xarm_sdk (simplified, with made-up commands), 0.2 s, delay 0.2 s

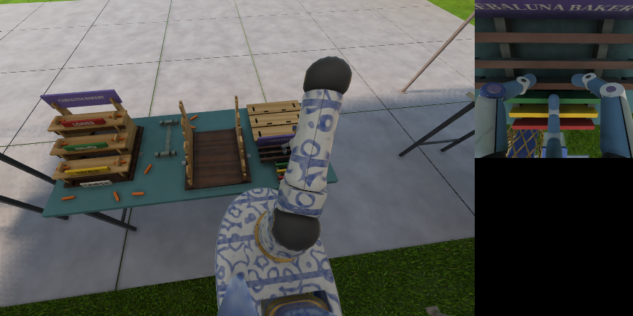R 408 -202 65, 10 0 -99, -49 -87 -5, 47, tips 0 -39 146, 34 20 146, -14 8 147. Base. Head -7 60. Camera -62 143 845, 53 -6 -85, -12 -99 -1
arm.set_servo_cartesian([407.8, -202.1, 64.6, -177.2, -5.3, -29.5])
arm.set_gripper_position(283)
arm.move_thumb(0.0, -39.5, 146.5)
arm.move_index(34.2, 19.9, 146.3)
arm.move_middle(-13.7, 7.9, 146.5)
base.move(0.0, 0.0, 0.0)
head.move(-7.0, 60.3)

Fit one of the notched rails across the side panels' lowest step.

arm.set_servo_cartesian([406.8, -202.3, 45.0, -177.0, -5.3, -29.8])
arm.set_gripper_position(284)
arm.move_thumb(0.0, -39.0, 146.5)
arm.move_index(34.5, 19.9, 146.3)
arm.move_middle(-13.3, 7.6, 146.2)
